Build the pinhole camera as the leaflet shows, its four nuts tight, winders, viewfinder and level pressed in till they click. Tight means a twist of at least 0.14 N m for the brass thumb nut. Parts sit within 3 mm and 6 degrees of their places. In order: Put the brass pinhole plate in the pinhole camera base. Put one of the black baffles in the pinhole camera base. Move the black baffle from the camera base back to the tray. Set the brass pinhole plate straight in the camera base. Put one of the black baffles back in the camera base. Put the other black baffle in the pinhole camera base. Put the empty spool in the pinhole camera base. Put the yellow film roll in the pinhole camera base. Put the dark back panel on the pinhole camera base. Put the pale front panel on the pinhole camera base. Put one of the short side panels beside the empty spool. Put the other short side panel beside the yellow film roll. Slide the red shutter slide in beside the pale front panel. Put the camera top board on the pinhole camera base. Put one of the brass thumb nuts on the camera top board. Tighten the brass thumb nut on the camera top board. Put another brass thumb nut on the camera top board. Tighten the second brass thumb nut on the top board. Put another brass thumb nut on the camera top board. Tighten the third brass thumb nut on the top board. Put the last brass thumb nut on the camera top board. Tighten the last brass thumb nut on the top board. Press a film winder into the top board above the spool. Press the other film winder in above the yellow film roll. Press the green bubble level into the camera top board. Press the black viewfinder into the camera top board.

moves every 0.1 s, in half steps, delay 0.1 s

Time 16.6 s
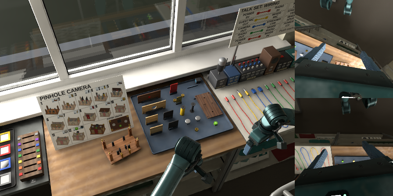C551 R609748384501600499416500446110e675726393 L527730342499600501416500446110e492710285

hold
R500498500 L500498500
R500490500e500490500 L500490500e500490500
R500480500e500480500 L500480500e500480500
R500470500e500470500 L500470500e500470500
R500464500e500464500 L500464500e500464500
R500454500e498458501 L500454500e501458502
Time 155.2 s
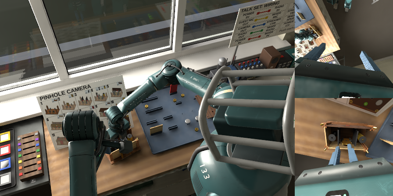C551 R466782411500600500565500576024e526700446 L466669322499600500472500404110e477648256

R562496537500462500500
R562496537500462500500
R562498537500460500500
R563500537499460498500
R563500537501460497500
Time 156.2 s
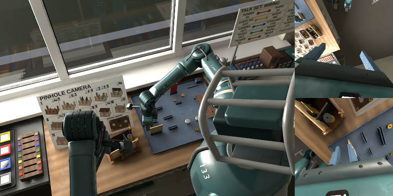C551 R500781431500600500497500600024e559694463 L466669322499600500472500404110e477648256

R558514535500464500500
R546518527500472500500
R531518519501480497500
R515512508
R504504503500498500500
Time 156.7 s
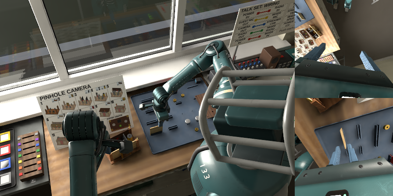C551 R513784438500600500469500595024e572692465 L466669322499600500472500404110e477648256

hold
R500500500
R500504500
R500518500
R501532502e481506498
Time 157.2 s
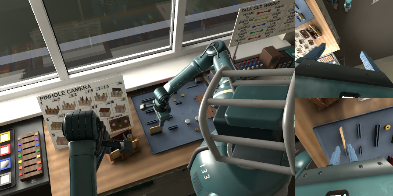C551 R514785439500600500468500595024e573692465 L466669322499600500472500404110e477648256

R501538502
R498534501
R500522500
hold
hold
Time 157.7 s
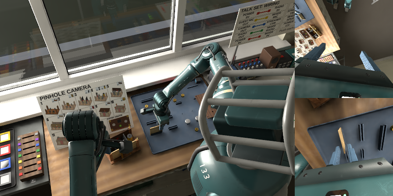C551 R514793439500600500468500595024e569694465 L466669322499600500472500404110e477648256

R500498500500500500476
hold
R500500500
hold
hold
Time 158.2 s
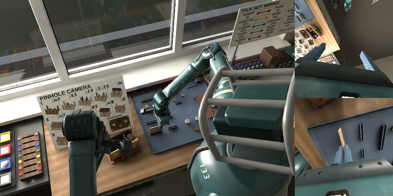C551 R514793439500600500468500595004e569694465 L466669322499600500472500404110e477648256

hold
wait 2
R500480500
R499462498500502500500
R490458493500512500500
R482466491500524500500
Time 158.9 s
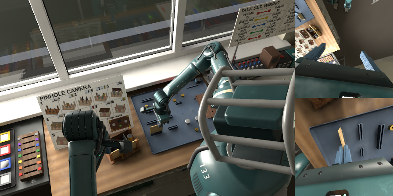C551 R514788439500600500469500595003e571693465 L466669322499600500472500404110e477648256

R474472486500530500500
R470474483500534500500
R472476482500536500500
R470476483500538500500
R470478483500538500500
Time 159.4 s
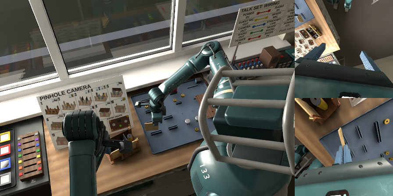C551 R507781435500600500496500600003e567692465 L466669322499600500472500404110e477648256

R470478483500536500500e470492497
R470478483500536500500e469496495
R470478483500538500500e471500494
R471480480500538500500e473498495
R472480482500536500500
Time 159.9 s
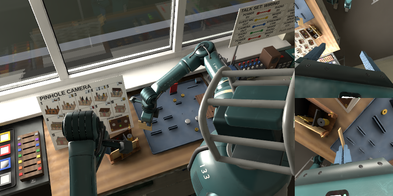C551 R499776431500600501530499595003e560692464 L466669322499600500472500404110e477648256

R470480483498536501500
R470482483498536501500
R470482483500536500500
R470482483499536498500
R472484482499538498500
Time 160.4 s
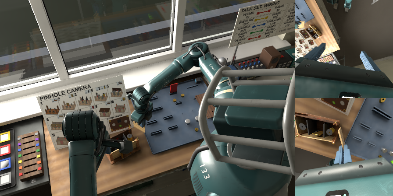C551 R490770426500600500563499577003e550692461 L466669322499600500472500404110e477648256

R472486482500536500500
R473488484500534500500
R475492485500530500500
R482502489500522500500
R490512493500512500500
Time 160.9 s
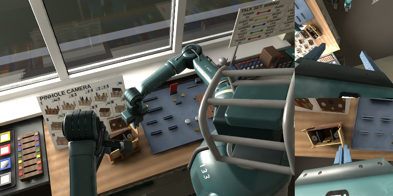C551 R484767422501600500583499556003e545692459 L466669322499600500472500404110e477648256

hold
R500504500500502500500
hold
hold
R498512501
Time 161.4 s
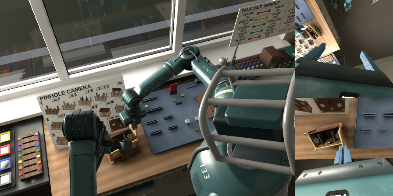C551 R482769421501600500586499551003e543693458 L466669322499600500472500404110e477648256

R499524503500502500500e497502499
R499520503
R498504501501500502500
hold
hold
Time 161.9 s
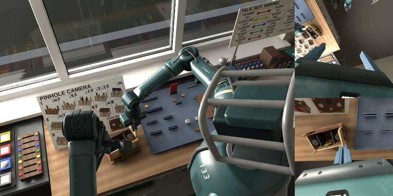C551 R482772421501600500586499550003e542693458 L466669322499600500472500404110e477648256

R500502500
R499504498
R499506498
R500508500500498500500
R502510499
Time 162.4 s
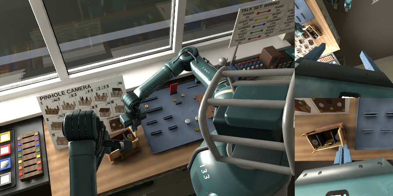C551 R482773421501600500586499550003e542694458 L466669322499600500472500404110e477648256

R502512499
R500510500
R500506500
hold
hold
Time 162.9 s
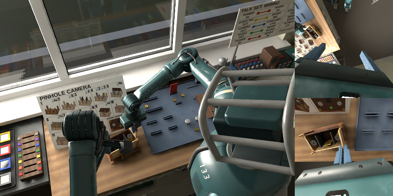C551 R482775421501600500586499551003e542695458 L466669322499600500472500404110e477648256

hold
R500516500
R500532500
R500542500
R500542500
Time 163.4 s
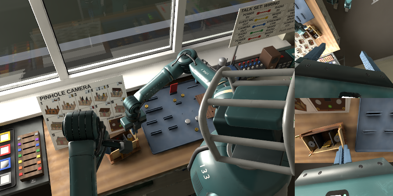C551 R482779421501600500586499551003e541696457 L466669322499600500472500404110e477648256

R500542500
R501542502
R500534500
R500524500500500500514
R500514500500500500507
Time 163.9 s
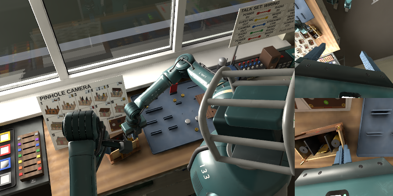C551 R482790421501600500586499551003e540701455 L466669322499600500472500404110e477648256

hold
hold
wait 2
R502480504
R507460510500496500513
R521460535501484502500
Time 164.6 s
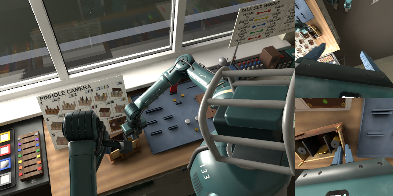C551 R483788422501600500586499551010e541700456 L466669322499600500472500404110e477648256

R537470560500472500500
R547480577500466500500e565472529
R550484583500462500500e570474527
R552488584500460500500e570476522
R552490584500460500500
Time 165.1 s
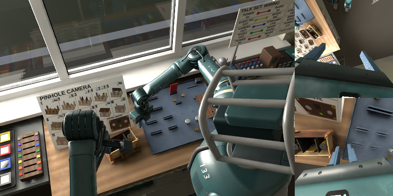C551 R492782437500600500571500571023e555695462 L466669322499600500472500404110e477648256

R553490585502460499500
R553492585502462499500
R551494586502460499500
R551494586500460500500
R552494584500460500500
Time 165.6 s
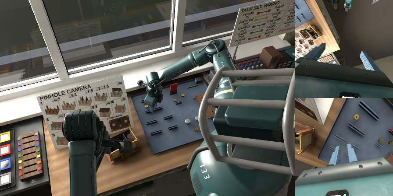C551 R507779459500600500541500591023e573690465 L466669322499600500472500404110e477648256

R553496585502460499500
R553498585501460497500
R553498585501460497500
R552498584500460500500
R553500585500460500500
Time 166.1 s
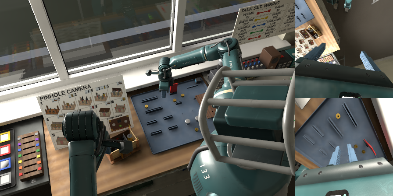C551 R521778482500600500505500600023e585688465 L466669322499600500472500404110e477648256

R551502585502460499500
R548504579502462499500
R538506562500470500500
R527508543500480500500
R512506521
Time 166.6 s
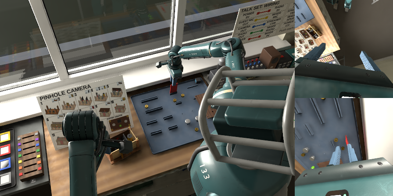C551 R535779504500600499470500595023e587688464 L466669322499600500472500404110e477648256

R505502506502496499500
hold
R500500500500500500500
hold
hold
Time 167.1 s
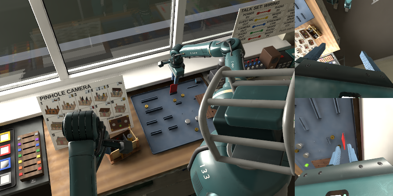C551 R536779505500600500467500594023e587688464 L466669322499600500472500404110e477648256

R500514500
R498526501500502500500
R498532501
R498532501
R500530500
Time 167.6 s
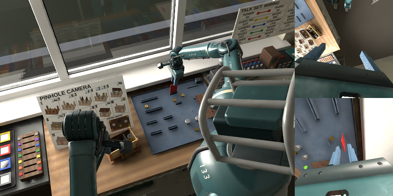C551 R536784505500600500468500595023e585690465 L466669322499600500472500404110e477648256

R500526500
R500514500
hold
R500500500
R500500500500500500477
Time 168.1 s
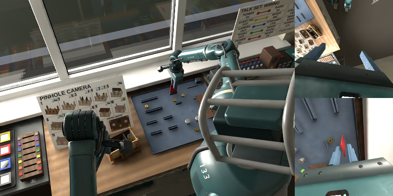C551 R536789506500600500468500595023e582692465 L466669322499600500472500404110e477648256

hold
hold
hold
hold
hold
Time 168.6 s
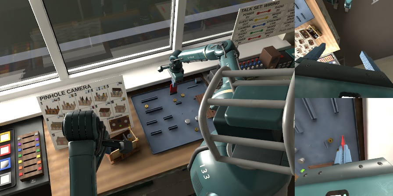C551 R536789506500600500468500595002e582692465 L466669322499600500472500404110e477648256

R499480498
R497460495
R483454473500498500500
R466458445
R453462427500496500500
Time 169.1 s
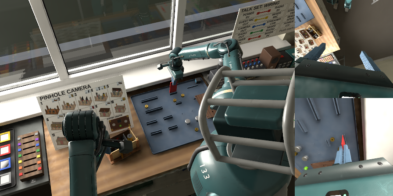C551 R533782501500600500467500595002e587689464 L466669322499600500472500404110e477648256

R448464416500494500500
R446466413
R445468411498496501500
R443468412498494501500e474496506
R442470410499494498500e468494506
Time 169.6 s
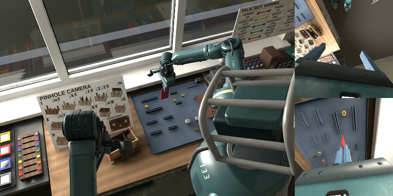C551 R519772479500600500463500593002e585687465 L466669322499600500472500404110e477648256

R442472410499494498500e458498504
R445474411500494500500e457502502
R444474409498494501500e445500501
R444478409498494501500
R442480408500494500500
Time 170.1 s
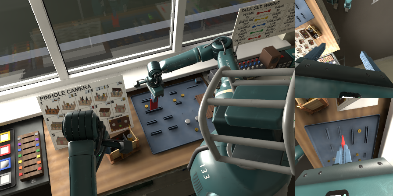C551 R505766458500600500459500591002e575687465 L466669322499600500472500404110e477648256

R442482408500496500500
R442484408500496500500
R443486405498494501500
R443492407498494501500
R442498408500494500500e407500466
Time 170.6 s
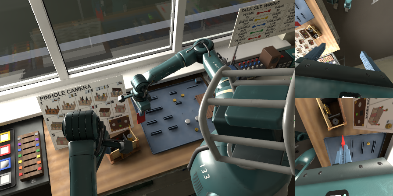C551 R489761433500600500454500589002e555688463 L466669322499600500472500404110e477648256

R442508410500494500500
R442516410500494500500
R453538423500496500500
R461554436498496501500
R476556463
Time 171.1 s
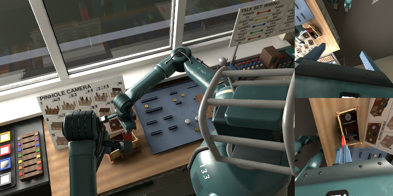C551 R473766408501600500450500586002e529693450 L466669322499600500472500404110e477648256

R491548486
R499528498
hold
hold
hold
